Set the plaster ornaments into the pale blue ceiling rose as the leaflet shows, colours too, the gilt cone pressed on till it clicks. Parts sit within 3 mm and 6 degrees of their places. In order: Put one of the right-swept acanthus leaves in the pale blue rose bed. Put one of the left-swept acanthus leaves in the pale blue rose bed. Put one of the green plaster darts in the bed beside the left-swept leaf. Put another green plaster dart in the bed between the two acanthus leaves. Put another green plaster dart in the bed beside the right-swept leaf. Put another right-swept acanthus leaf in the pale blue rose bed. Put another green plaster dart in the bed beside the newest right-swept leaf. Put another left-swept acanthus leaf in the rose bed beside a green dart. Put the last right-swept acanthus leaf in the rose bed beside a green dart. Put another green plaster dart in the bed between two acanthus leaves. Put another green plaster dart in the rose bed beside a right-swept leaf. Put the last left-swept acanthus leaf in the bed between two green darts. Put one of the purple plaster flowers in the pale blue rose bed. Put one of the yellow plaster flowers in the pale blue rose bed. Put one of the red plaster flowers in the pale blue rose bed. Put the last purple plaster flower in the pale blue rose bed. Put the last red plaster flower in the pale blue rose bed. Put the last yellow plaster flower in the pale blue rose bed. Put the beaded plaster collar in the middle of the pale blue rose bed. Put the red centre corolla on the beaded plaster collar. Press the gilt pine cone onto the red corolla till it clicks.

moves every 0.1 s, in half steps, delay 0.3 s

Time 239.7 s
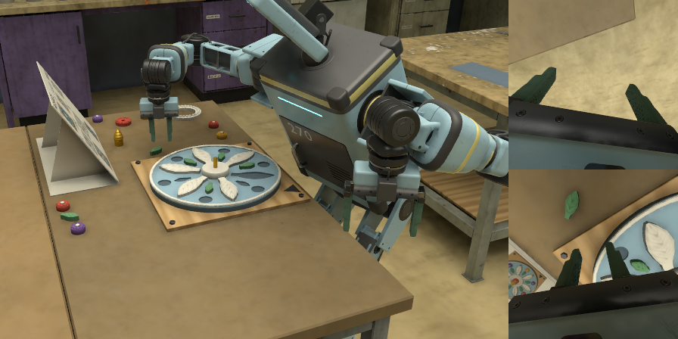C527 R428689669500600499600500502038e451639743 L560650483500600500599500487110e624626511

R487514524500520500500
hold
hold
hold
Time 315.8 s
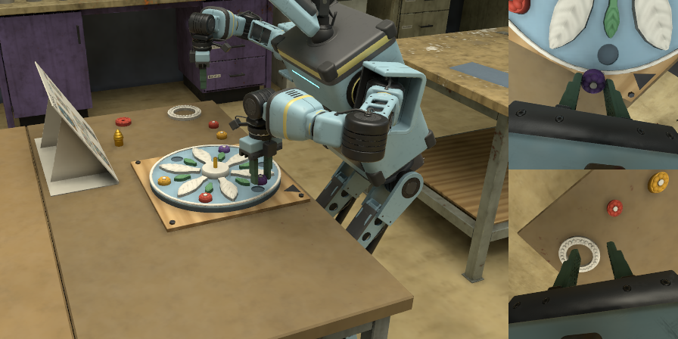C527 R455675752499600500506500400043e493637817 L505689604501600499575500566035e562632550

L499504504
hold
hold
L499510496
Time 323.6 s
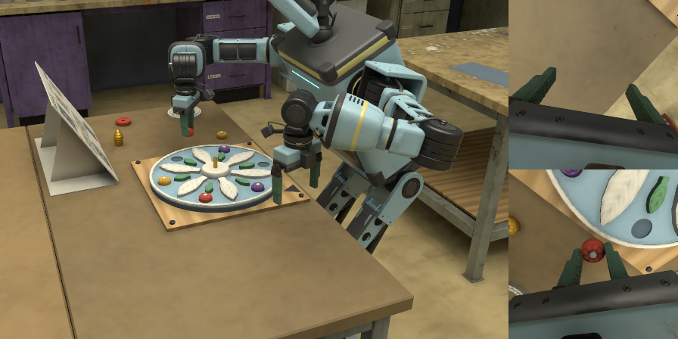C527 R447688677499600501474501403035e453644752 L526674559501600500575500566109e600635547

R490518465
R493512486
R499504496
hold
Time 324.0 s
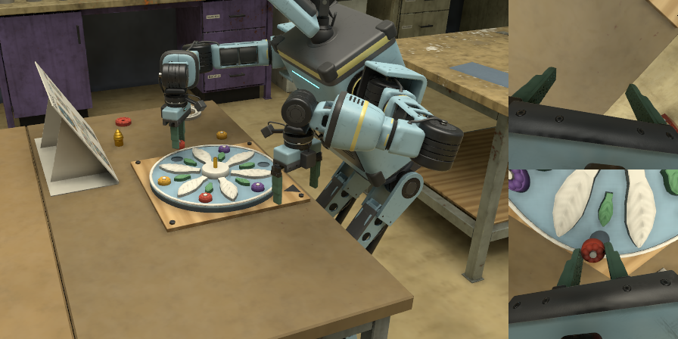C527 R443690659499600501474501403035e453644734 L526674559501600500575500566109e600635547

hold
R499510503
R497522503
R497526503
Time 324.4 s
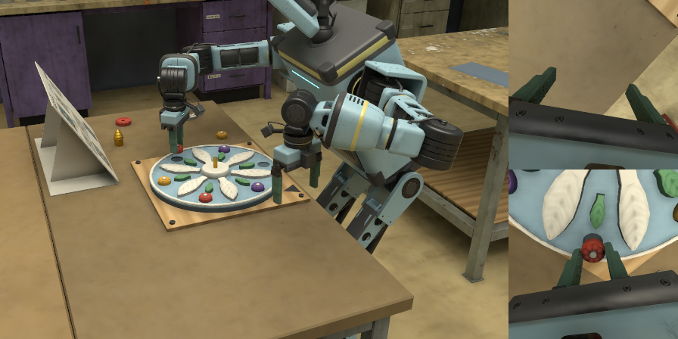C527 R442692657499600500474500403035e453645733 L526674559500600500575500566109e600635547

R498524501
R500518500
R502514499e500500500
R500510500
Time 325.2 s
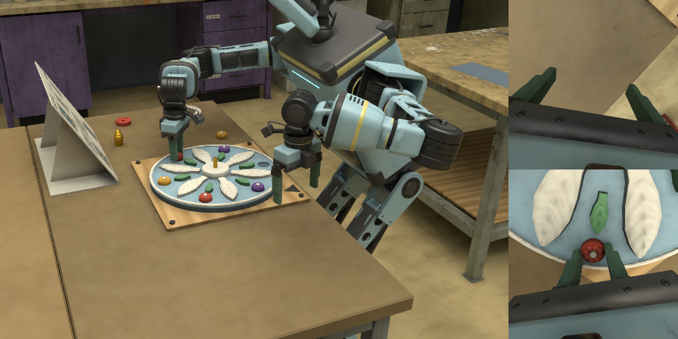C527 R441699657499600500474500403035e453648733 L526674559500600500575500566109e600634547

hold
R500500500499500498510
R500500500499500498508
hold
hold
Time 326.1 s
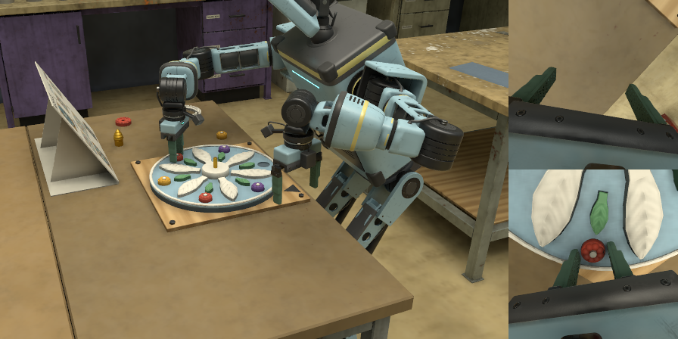C527 R441699658500600500474500403043e453648733 L526674559500600500575500566109e600634547

R526468550501492502500
R536478572502490499500
R542488585501488497500e499494583
R545496588499486498500
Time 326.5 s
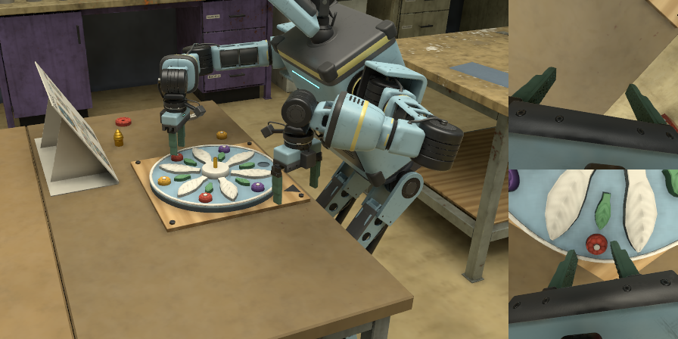C527 R443692660499600500476500403053e453646736 L526674559500600500575500566109e600634547

R547498587500484500500
R547500587502482499500
R545500588502482499500
R545502588502484499500
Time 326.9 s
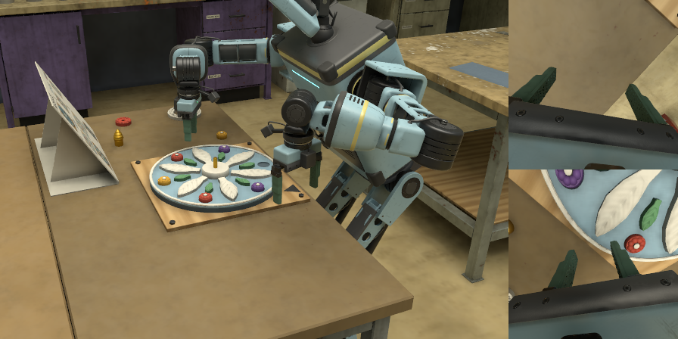C527 R452689677499600500485500401053e453644753 L526674559500600500575500566109e600634547

R545504588501486497500
R544508584499486498500
R541512575500488500500e537494576
R530516555502492499500
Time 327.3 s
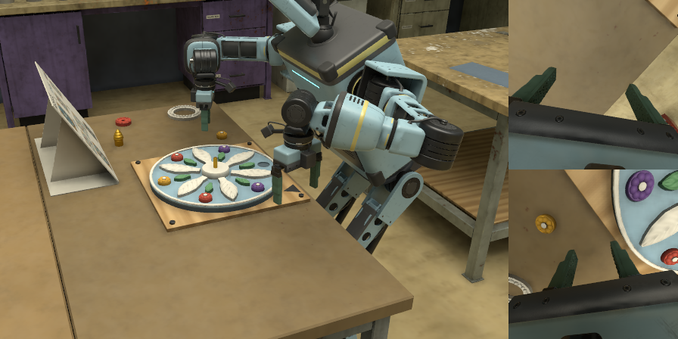C527 R462689696498600500498500400053e457645772 L526674559500600500575500566109e600634547

R518516534
R507512514
R501504504
hold
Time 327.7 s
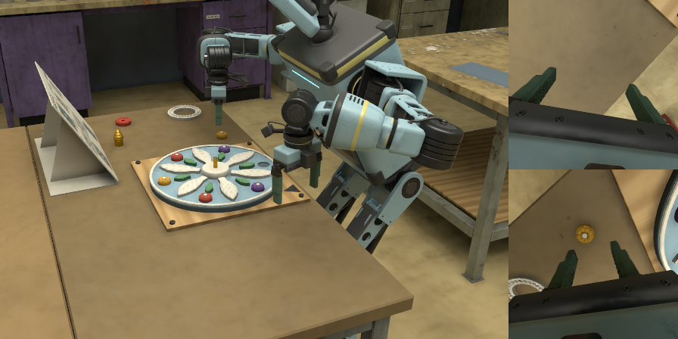C527 R471691712499600500506500400053e465645788 L526674559500600500575500566109e600634547

hold
R501520502
R503540503
R503546503
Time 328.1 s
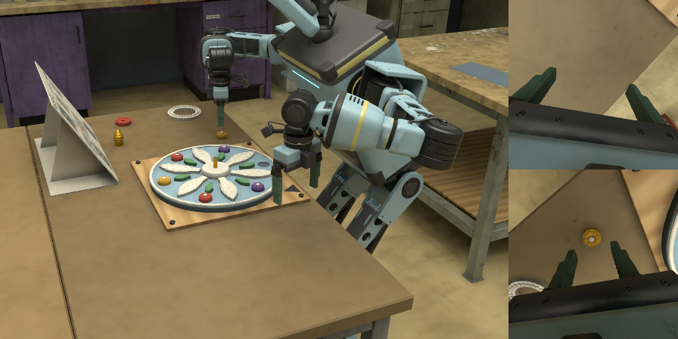C527 R472693714499600500507500400053e466645790 L526674559500600500575500566109e600634547

R501542502
R501532502
R500524500
R500514500
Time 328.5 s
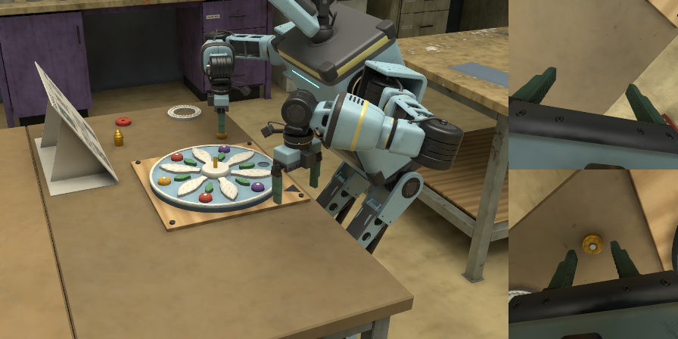C527 R473701715499600501507501400053e467648791 L526674559500600500575500566109e600634547

R500508500
hold
hold
R500500500500498500479
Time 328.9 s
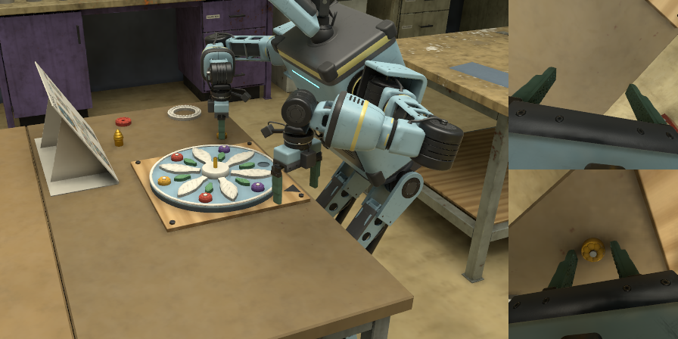C527 R473705715499600501507501400053e468651791 L526674559500600500575500566109e600634547

hold
hold
hold
hold
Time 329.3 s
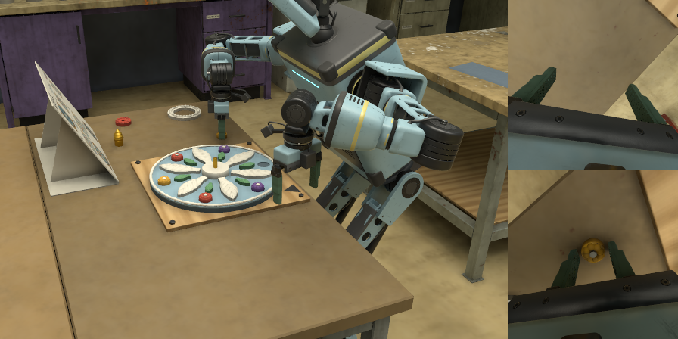C527 R473706715499600500507501400039e468651791 L526674559500600500575500566109e600634547

R500500500500502500496
hold
hold
R500472500500498500500
R503442497
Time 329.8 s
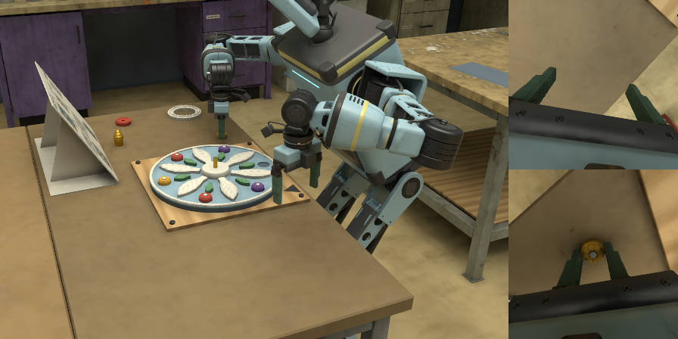C527 R473706715499600501507501400035e468651791 L526674559500600500575500566109e600634547

R511432482500492500500e481470477
R520438461500486500500e468472450
R532452440500482500500
R541468422500478500500
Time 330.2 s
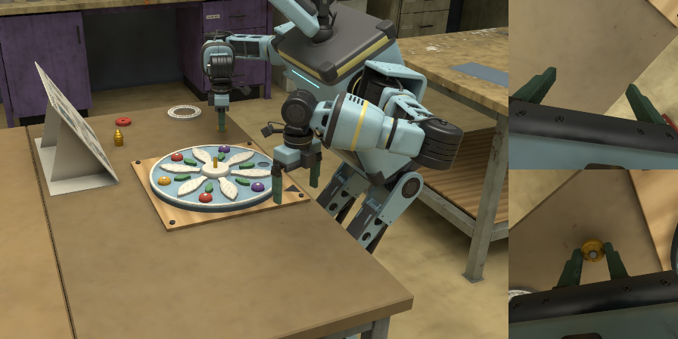C527 R473698714499600500508500400035e467649791 L526674559500600500575500566109e600634547

R546482414500474500500
R548490413500472500500
R548496411499472498500
R548500411499472498500e487496384
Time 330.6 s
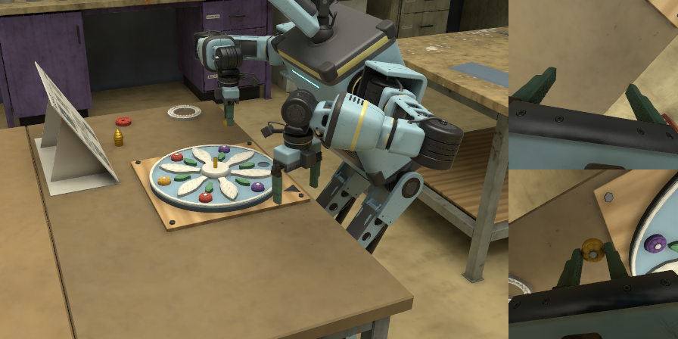C527 R481688700499600500524500403035e458645775 L526674559501600500575500566109e600634547

R546500412500472500500
R548500411498470501500
R548502413498472501500
R548504413500474500500
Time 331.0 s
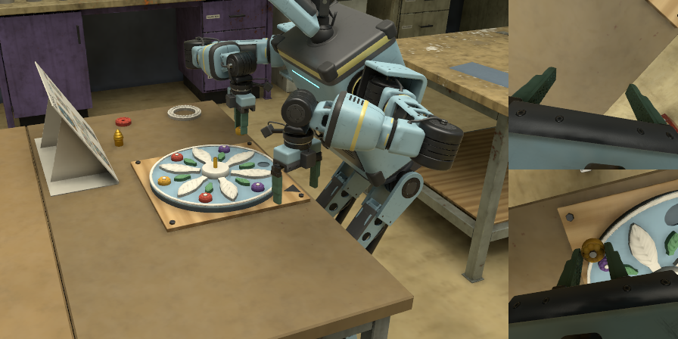C527 R491687680499600500544501410035e452644748 L526674559501600500575500566109e600634547

R545506417499478498500
R541512424497482499500
R530516445498488501500
R518518466498492501500
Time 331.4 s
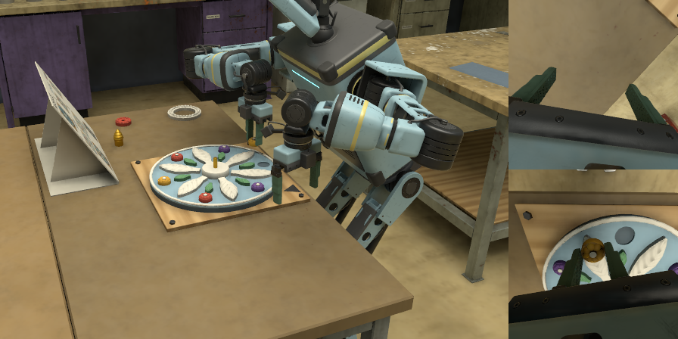C527 R502688660499600501562501421035e455644723 L526674559501600500575500566109e600634547

R507512485
hold
hold
R501512502
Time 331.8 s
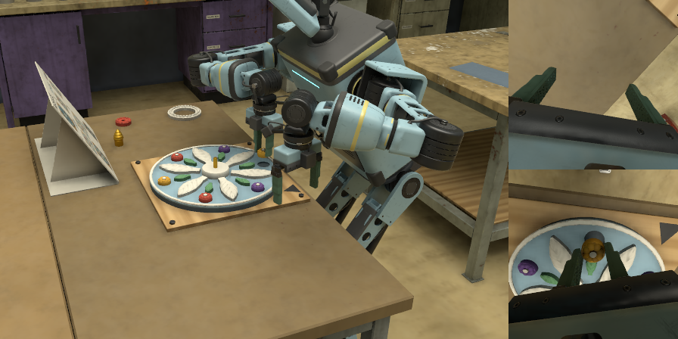C527 R507691650499600500568500427035e460646710 L526674559501600500575500566109e600634547

R502522499
R502526499
R500524500e502506499
R498520501
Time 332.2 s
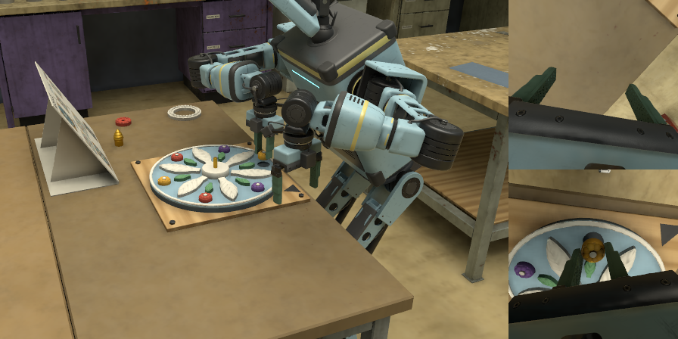C527 R508693650499600499568500427035e460647709 L526674559500600500575500566109e600634547

R498514501
R500510500
R500506500
R500504500
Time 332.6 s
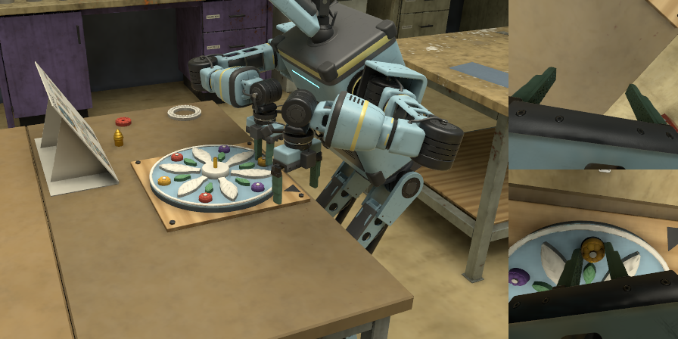C527 R507698649499600499568500427035e460649710 L526674559500600500575500566109e600634547

hold
hold
R500502500500500500510
R500502500500500500508
hold
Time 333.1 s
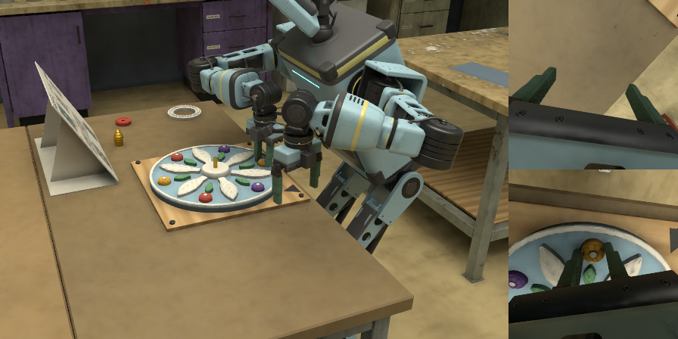C527 R507699649499600499568500427035e461650710 L526674559500600500575500566109e600634547

hold
R500486500
R499464503
R489456518
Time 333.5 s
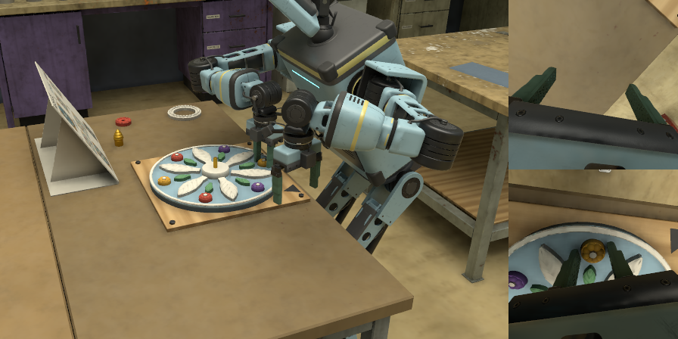C527 R507700649499600499568500427043e461650710 L526674559501600500575500566109e600634547

R475462543
R461474564502500499496
R451486578
R447494586
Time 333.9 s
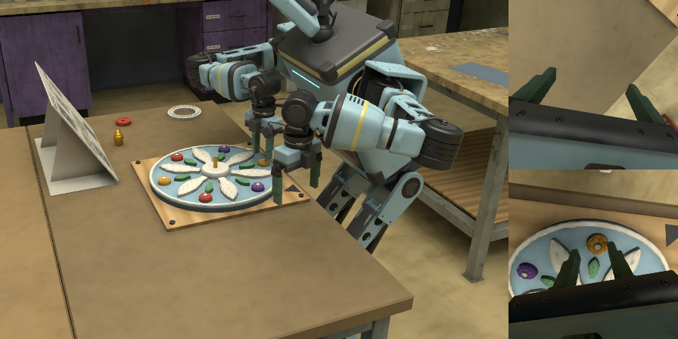C527 R506692652499600499568500427043e460647711 L527674559500600500575500566109e600634547

R445498587500498500500e481494610
R445500587
R447500586
R448500588
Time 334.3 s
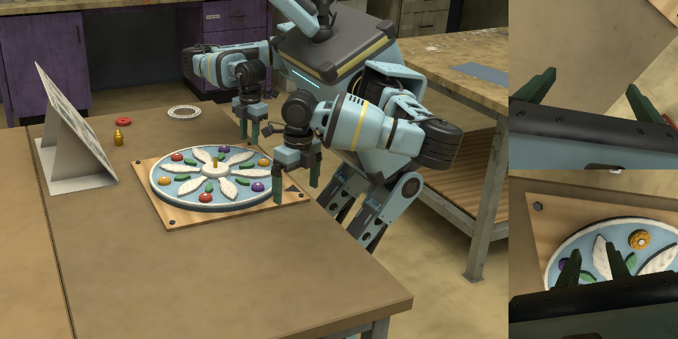C527 R495689670499600500568500427039e454646730 L526674559500600500575500566109e600634547

R447500586
R447500586
R447500586
R447500584
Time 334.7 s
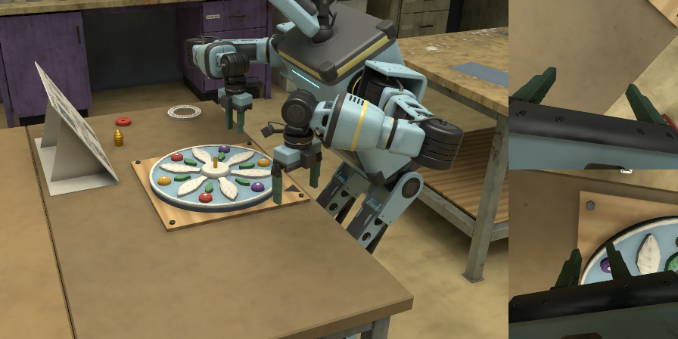C527 R483689689499600499569500428039e453645757 L526674559500600500575500566109e600634547

R445500587e551488603
R447500586e556484595
R447500584
R445500585
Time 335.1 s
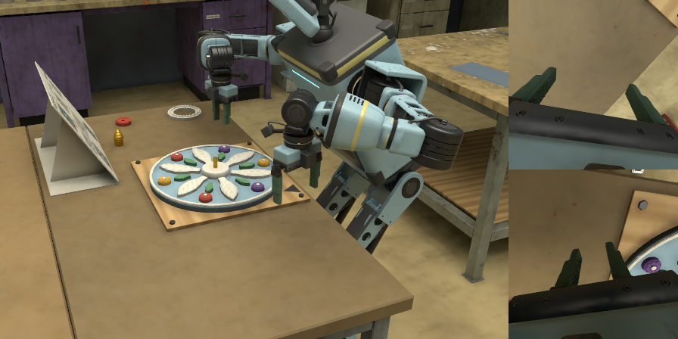C527 R472689709499600499569500428039e461645782 L526674559500600500575500566109e600634547

R445500587500498500500
R447500586
R447502586
R449504584
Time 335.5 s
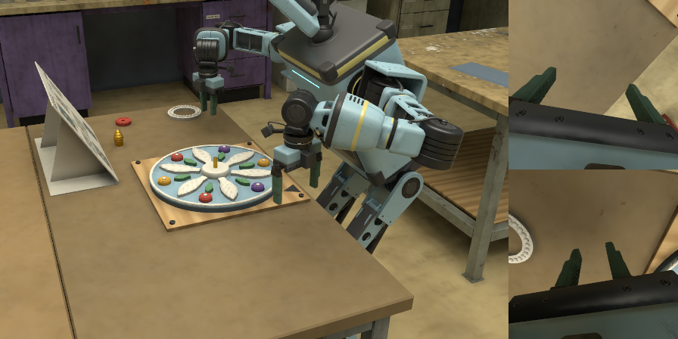C527 R460689728499600499569500428039e475642801 L526674559500600500575500566109e600634547

R449508579
R457512566
R473518545
R485516524
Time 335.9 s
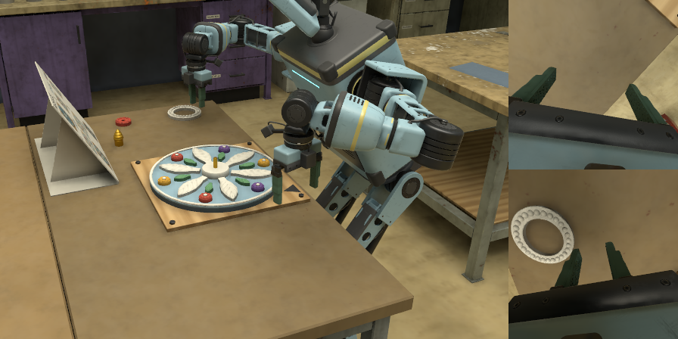C527 R447690749499600499570500428039e489640814 L526674559500600500575500566109e600634547

hold
hold
hold
R500500500
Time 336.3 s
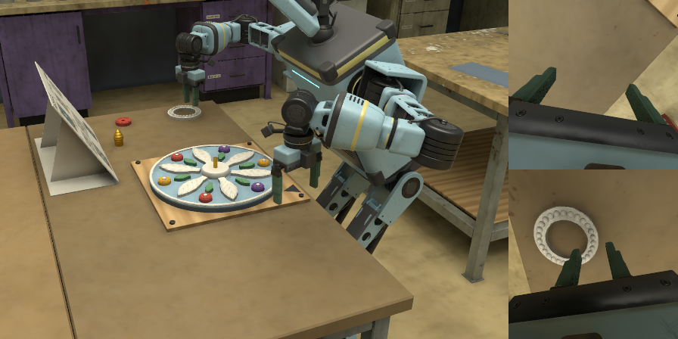C527 R443693756499600500570500428039e492640816 L526674559500600500575500566109e600634547

R500504500
R501518504
R505534507
R505542507
R502542506
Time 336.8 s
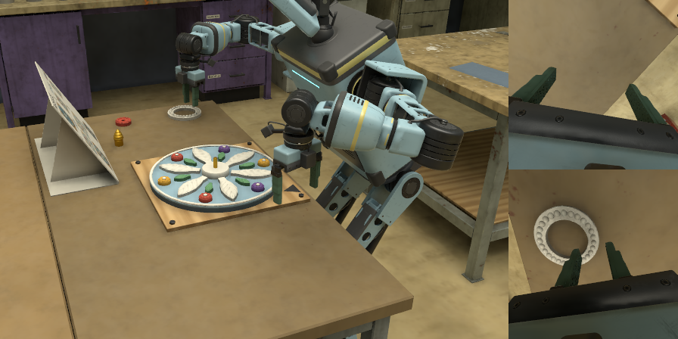C527 R443693756499600500570501428039e492640816 L526674559500600500575500566109e600634547

R501534502
R500524500
R500514500
R500508500
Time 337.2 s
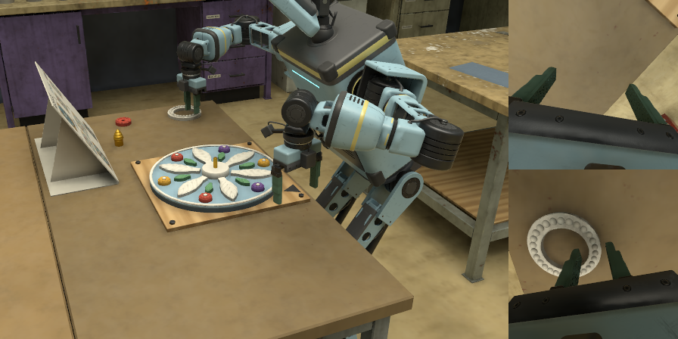C527 R444702757499600500570501428039e493641816 L526674559500600500575500566109e600634547

hold
hold
R500500500500500500475
hold
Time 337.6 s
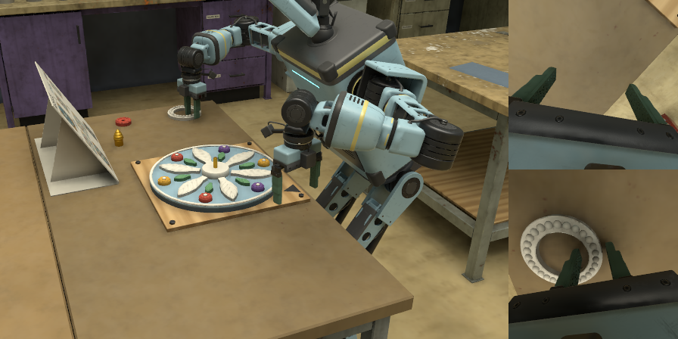C527 R444705757499600500570501428039e493641816 L526674559500600500575500566109e600634547

hold
hold
hold
hold
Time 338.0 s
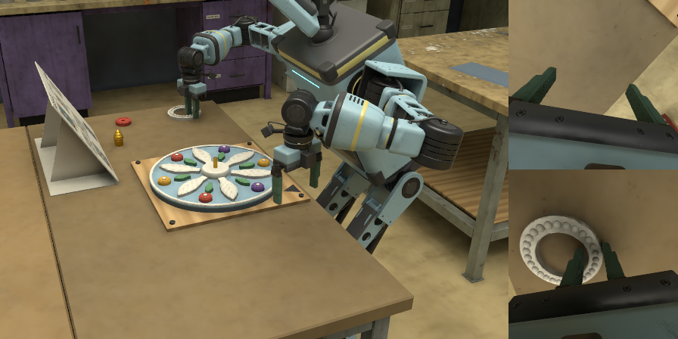C527 R444706757499600500570501428022e493641816 L526674559500600500575500566109e600634547

R500468500500500500490
R501436496
R506416481
R511412464
R517424439
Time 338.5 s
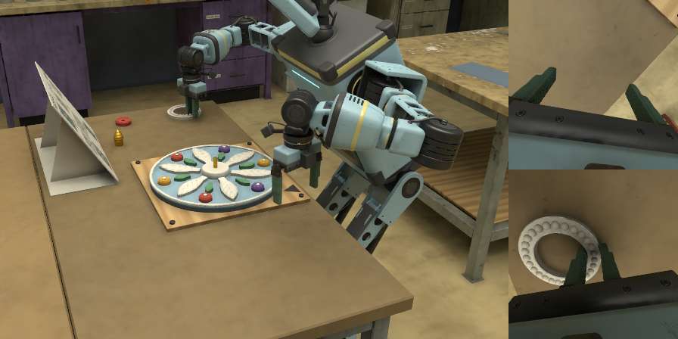C527 R444703757499600500570500428022e493641816 L526674559501600500575500566109e600634547

R524448417e441496459
R528470405
R529482401
R530494398500498500500
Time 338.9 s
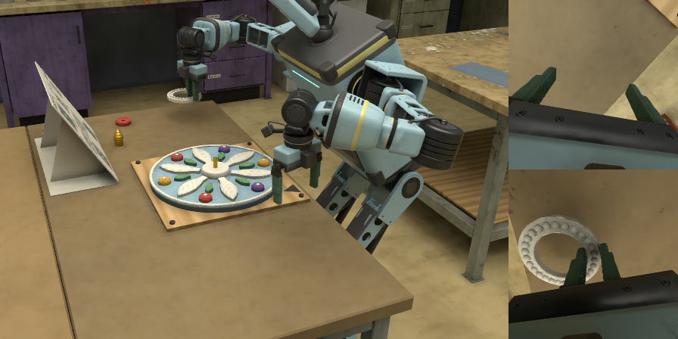C527 R446685749499600499569500428022e488640813 L526674559500600500575500566109e600634547

R529498401
R529500401
R530500398e443500408
R530500398e448496406
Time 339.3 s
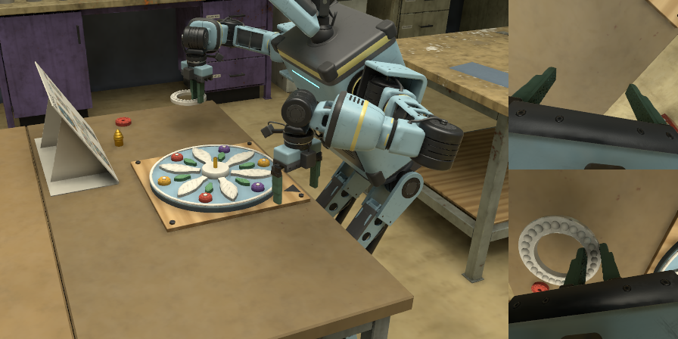C527 R452681727499600500570501428022e473640800 L526674559501600500575500566109e600634547

R530500397e454500398
R530500398e462500397
R530498398e470496396
R529500401500498500500e478496395
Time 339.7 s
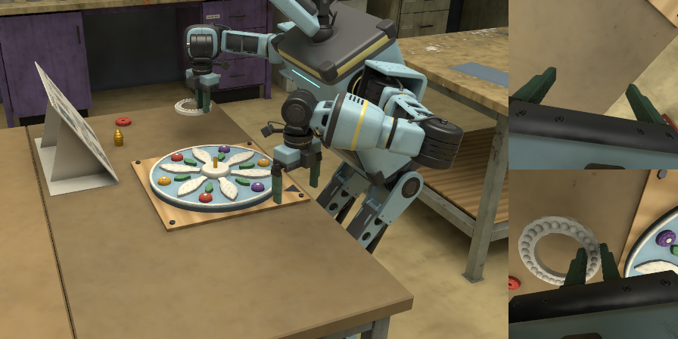C527 R459681705499600500570501429022e460641780 L526674559501600500575500566109e600634547

R528500399e485496397
R530498398
R530498398
R530498398
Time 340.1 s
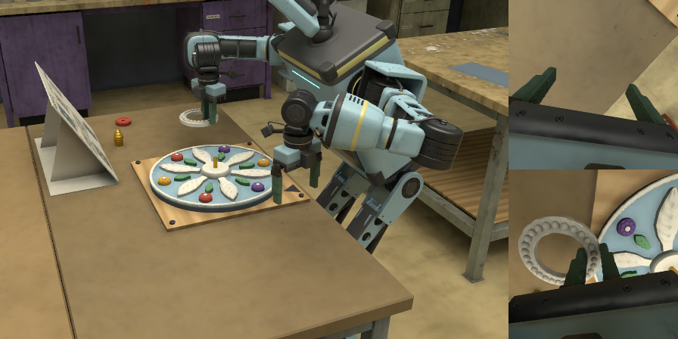C527 R465681682500600500570500429022e453640756 L526674559501600500575500566109e600634547

R530500398
R530500398498498501500
R531500400e529490407
R528502403e535488412
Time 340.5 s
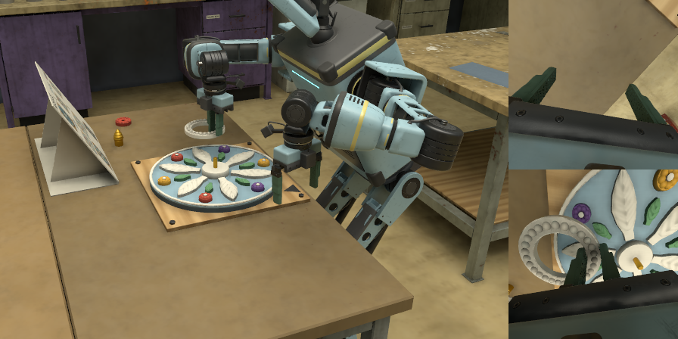C527 R472681659500600500571500429022e453640732 L526674559501600500575500566109e600634547

R525504409e539492417
R520508430
R514508455
R505504479
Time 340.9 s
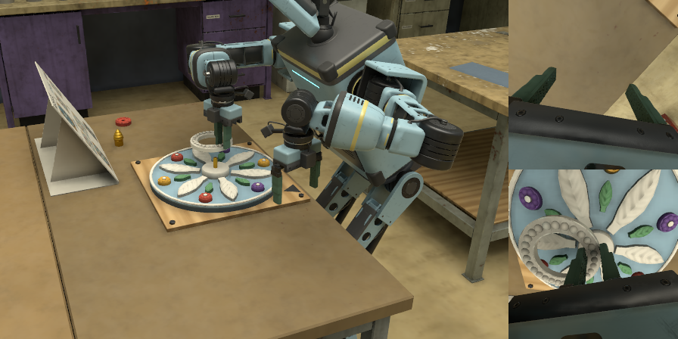C527 R478681637500600500571500430022e460638711 L526674559500600500575500566109e600634547

hold
R498500501
hold
R498502501
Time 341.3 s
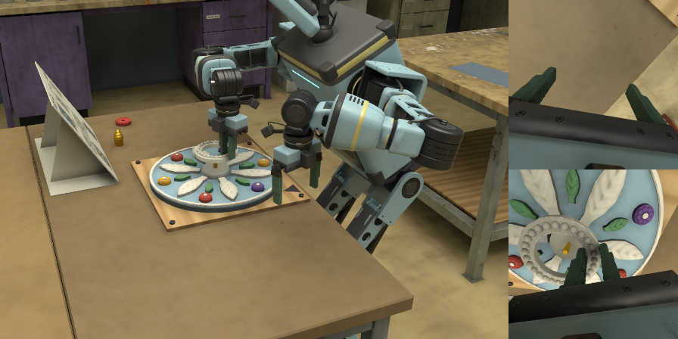C527 R482682626499600500571500430022e465638700 L526674559501600500575500566109e600634547

R497520499
R496538499
R497546499
R498544501
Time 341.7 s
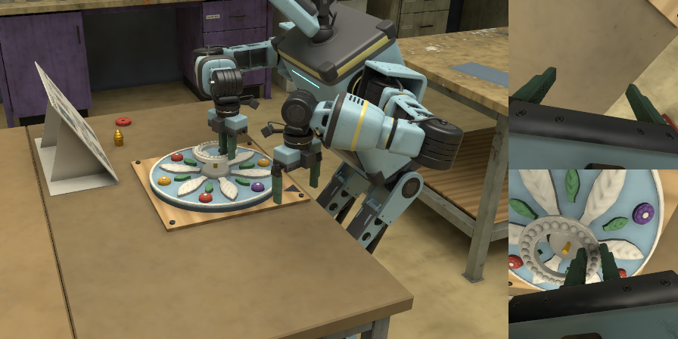C527 R481683626499600499571500430022e465638700 L526674559500600500575500566109e600634547

R500530500
R500516500
R500510500
R500508500
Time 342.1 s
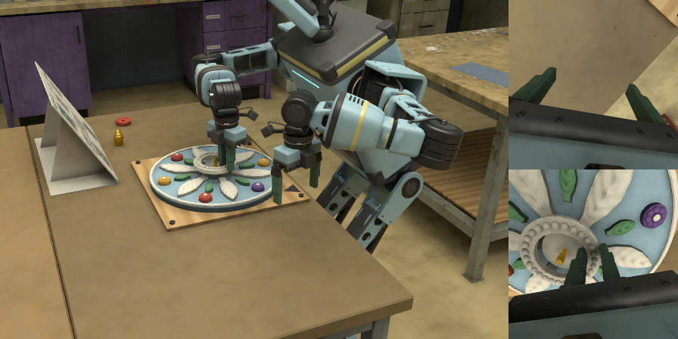C527 R481692626499600500571500430022e465644701 L526674559501600500575500566109e600634547

hold
hold
R500500500500500500510
R500500500500500500509
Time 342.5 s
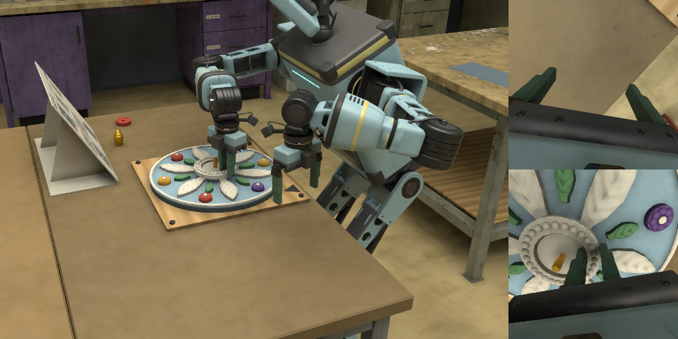C527 R481695625499600499571500430022e465645701 L526674559500600500575500566109e600634547

hold
hold
R500496500
R499474503
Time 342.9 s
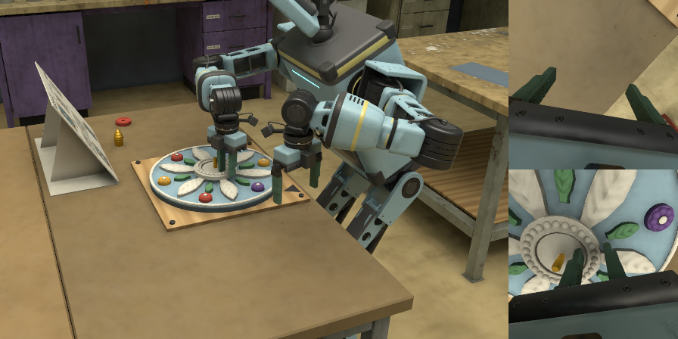C527 R481695625499600499571500430031e465645701 L526674559500600500575500566109e600634547

R494450508
R474448528e482466527
R454460552500500500540
R440474570500500500540
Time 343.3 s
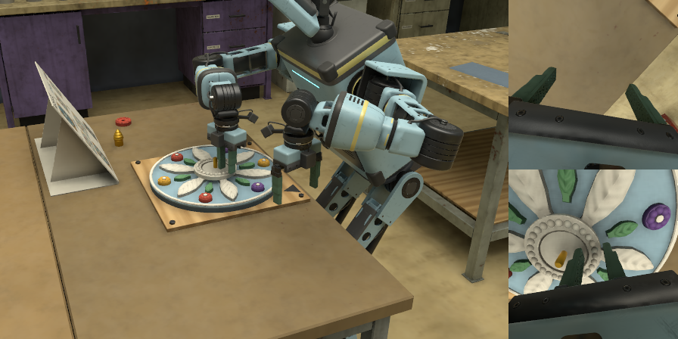C527 R481691626499600500571500430031e465644701 L526674559501600500575500566109e600634547

R432484579500500500540
R431492581502500499527
R429498582502500499500e475498585
R428500580e480498583
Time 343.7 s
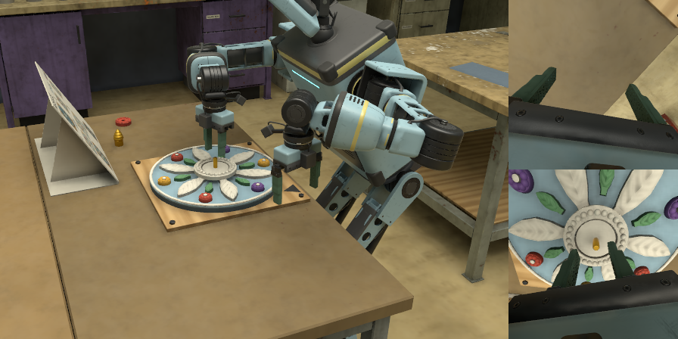C527 R470683638499600499571500430052e459639711 L526674559500600500575500566109e600634547

R429500582e486500581
R431500581e491502577
R430500579500502500500e495502576
R430500579e498502575
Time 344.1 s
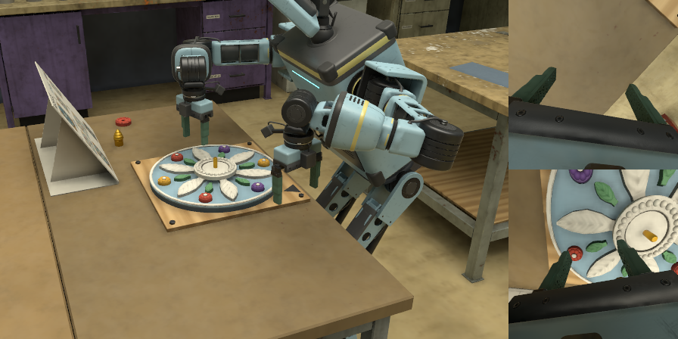C527 R455683656499600500571500430072e453639730 L526674559500600500575500566109e600634547

R430500579e502500567
R430500579e506498566
R431500581
R431502581
